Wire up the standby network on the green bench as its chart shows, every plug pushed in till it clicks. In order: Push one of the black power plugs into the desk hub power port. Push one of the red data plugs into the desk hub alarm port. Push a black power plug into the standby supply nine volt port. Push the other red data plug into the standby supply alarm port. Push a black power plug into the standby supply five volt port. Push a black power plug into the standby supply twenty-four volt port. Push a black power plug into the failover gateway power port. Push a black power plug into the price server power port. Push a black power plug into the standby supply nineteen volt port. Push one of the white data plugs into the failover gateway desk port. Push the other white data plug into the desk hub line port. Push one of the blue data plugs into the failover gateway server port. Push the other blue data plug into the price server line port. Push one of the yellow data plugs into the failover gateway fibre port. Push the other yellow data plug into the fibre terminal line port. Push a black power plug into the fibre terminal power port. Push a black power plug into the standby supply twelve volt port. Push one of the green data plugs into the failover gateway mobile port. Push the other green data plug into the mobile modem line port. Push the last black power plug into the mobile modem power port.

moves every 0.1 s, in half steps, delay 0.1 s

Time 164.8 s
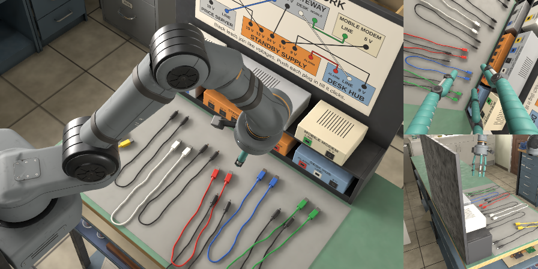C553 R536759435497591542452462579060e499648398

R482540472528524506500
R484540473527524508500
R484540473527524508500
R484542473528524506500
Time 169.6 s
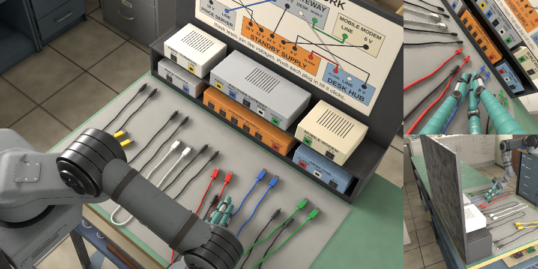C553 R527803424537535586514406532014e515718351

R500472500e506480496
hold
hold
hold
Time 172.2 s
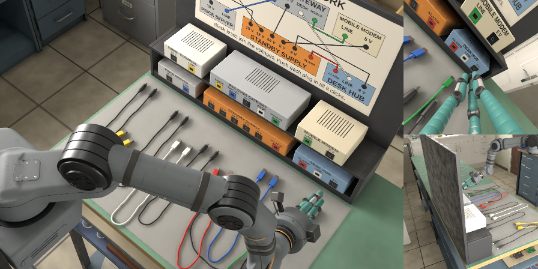C553 R590798427558534574522406526013e524717375

R521510516
R508506506
hold
hold
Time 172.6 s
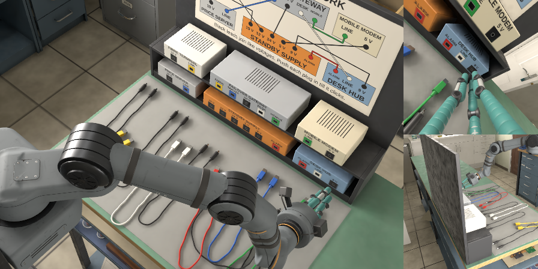C553 R594799430560534573522406526014e524721380

hold
R500500500
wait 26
R505498509
R510498518499498502500
R511500518
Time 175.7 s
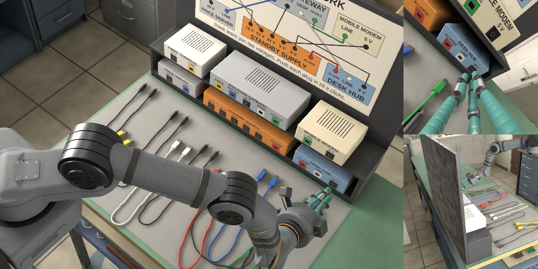C553 R595799431559534573522406527014e524721381

R509498513
R509498509
R509498509
R508500510
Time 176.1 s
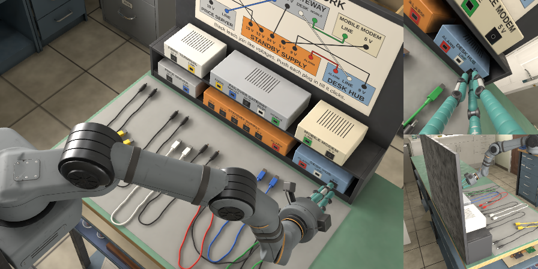C553 R596799433559535573522406527014e524721383

R510500511
R511500514
R514500517
R517502521
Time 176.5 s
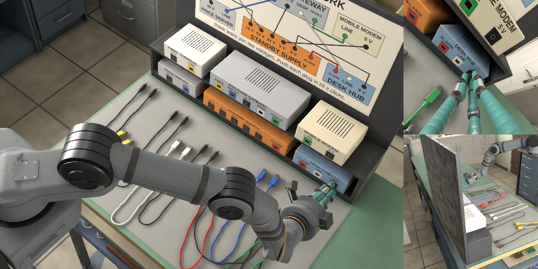C553 R597799434558536573523407528014e524722384

R519500522
R516500518
hold
hold
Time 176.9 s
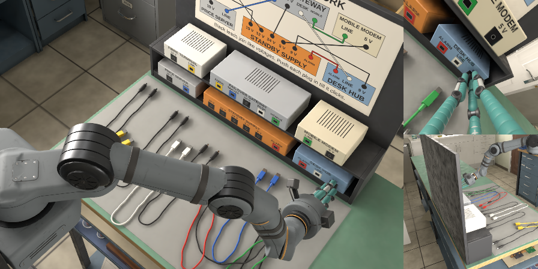C553 R598799435558536573523407528014e524723385

hold
R507500510
R503500503
R498500499
R495498496
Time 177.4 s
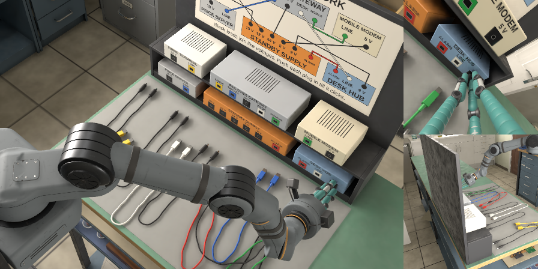C553 R598799435558536573523407528014e524722385

hold
hold
hold
hold
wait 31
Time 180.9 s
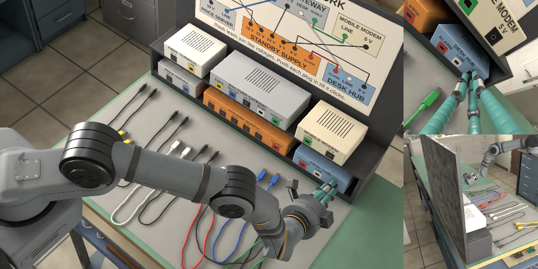C553 R598799435559535573522406527014e524722385

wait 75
R498498499
hold
hold
hold
R500500500
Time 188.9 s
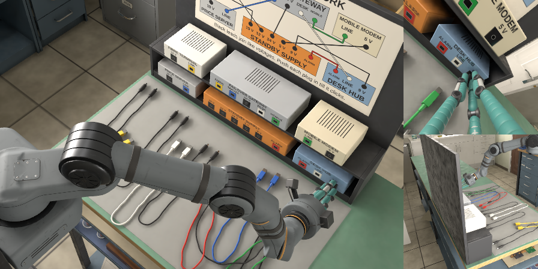C553 R598799435559535573522406527014e524722385

hold
hold
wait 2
R500500500500500500514
hold
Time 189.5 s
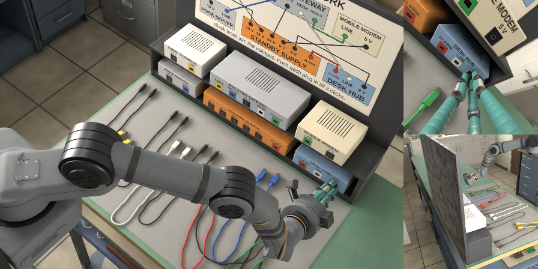C553 R598799435559535573522406527014e524723385

hold
hold
hold
hold
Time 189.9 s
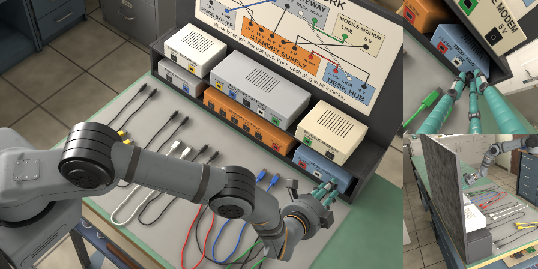C553 R598799435559535573522406527028e524723385

R493496490
R477488472
R456482461500498500500
R434480466500494500500
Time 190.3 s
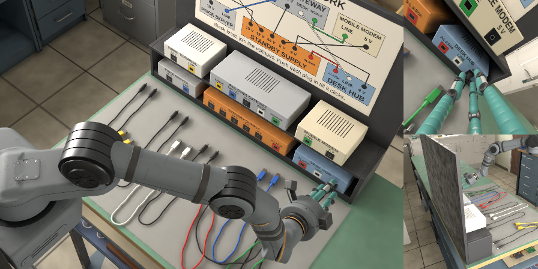C553 R596798433559535573523406527028e524720383

R417486480501492498500
R407494497503488499500
R402500508502486501500
R401500510502486501500
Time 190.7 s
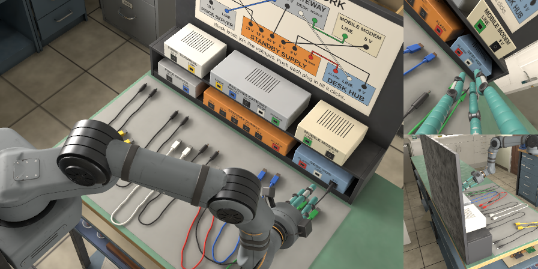C553 R580795428556535575521406528028e523712376

R401500510502486501500
R401500510503486499500
R403500511501486498500
R403500511500486500500
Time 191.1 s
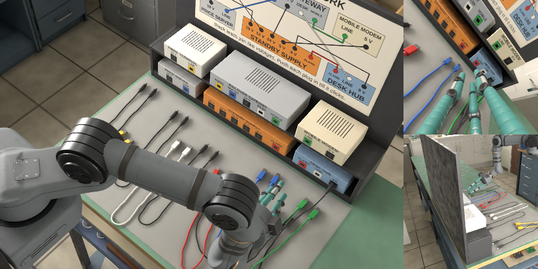C553 R556795430549535580518406530028e521710369

R401500510502486501500
R399502509502486501500
R404506509502486501500e489524462
R410514510502486501500e488536464
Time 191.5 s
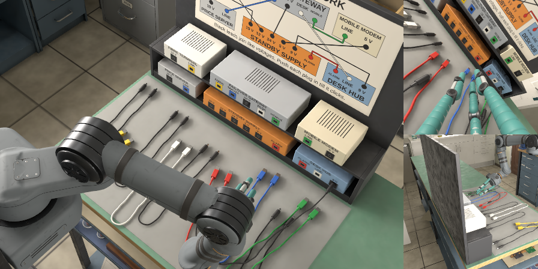C553 R538795431543535583516406531028e518712364

R430524505502490501500e484538468
R461534504500494500500e487538485
R486532502e495530498
R496518500e500516500
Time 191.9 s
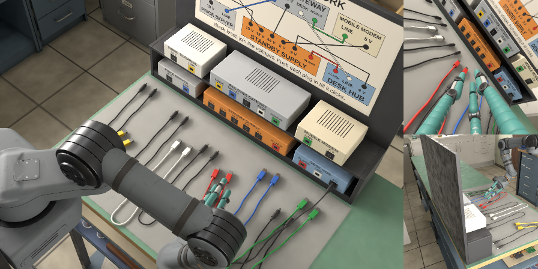C553 R523800433538534586514406531028e515720358

R498506499
hold
hold
hold
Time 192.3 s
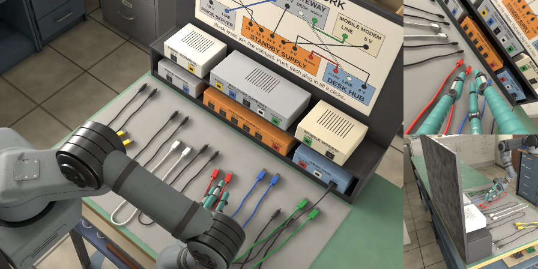C553 R523802433537534586513406531028e515722358

hold
R505500509500500500497
R508500517
R508502521
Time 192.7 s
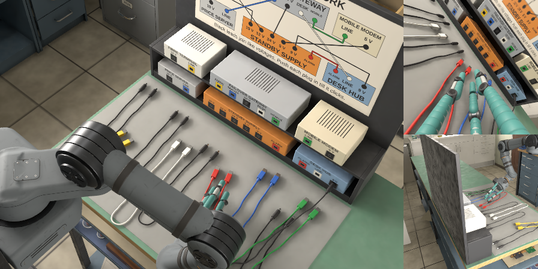C553 R523802434537534586514406531028e515722359

R509502519
R509500519
R509500519
R509502519500498500500
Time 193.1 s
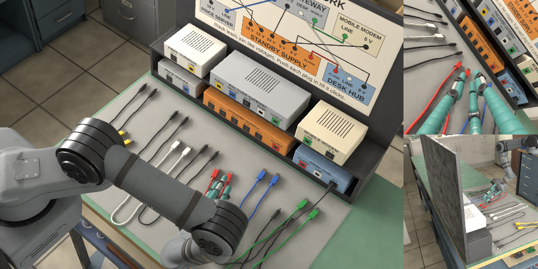C553 R525803439537534586514406532025e517722366

R509502519
R509500519
R509500519
R509504519
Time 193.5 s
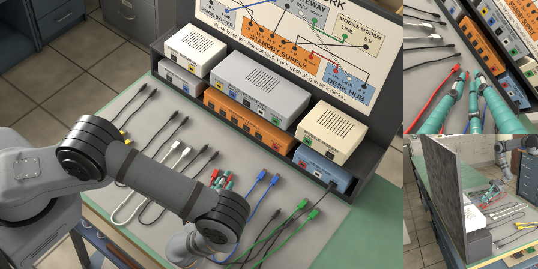C553 R527803443536534587513406532025e519721372

R508510517
R505516513
R502518510
R502520505
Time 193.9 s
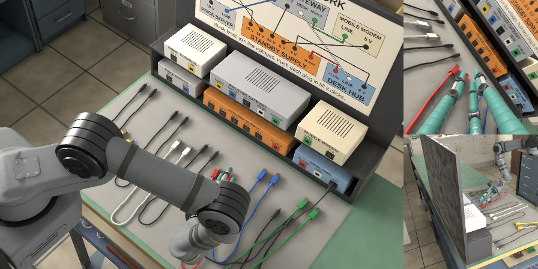C553 R529805446536534587513406532025e519724376

R503520503
R502518501
R500514500500500500475
hold
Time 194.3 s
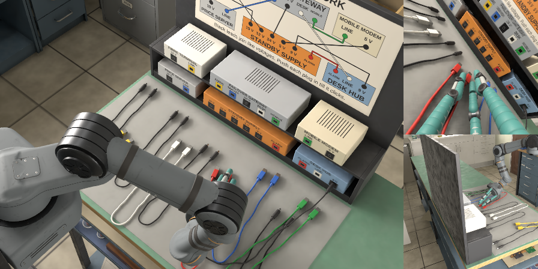C553 R529808447536533587513406531025e518726377

R499514502
R498510504
R498502504
R498480504
